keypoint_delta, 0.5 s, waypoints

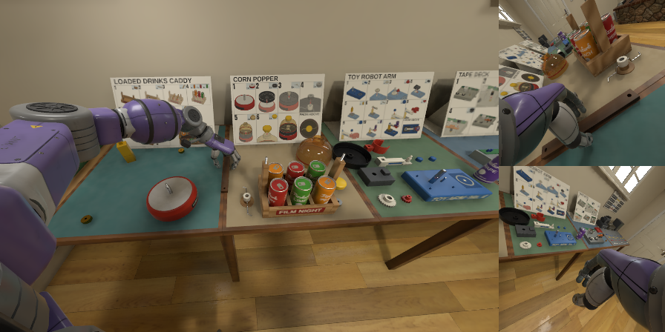R 498 213 -9, 0 100 0, 75 0 66, 22, tips 15 28 125, 23 65 125, 6 65 125, -10 40 66. L -93 459 479, 0 100 0, -100 0 -3, 41, tips 15 -19 124, 24 -75 125, 6 -75 125, -10 -40 67. Base. Head 29 44. Camera 482, 0 69 72, 100 0 0

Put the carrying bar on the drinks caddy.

R500500500t500500500i500501501m500500500r500500500 L500510501495501499504501500t500500500i500500500m500501500r500500500 B500500500
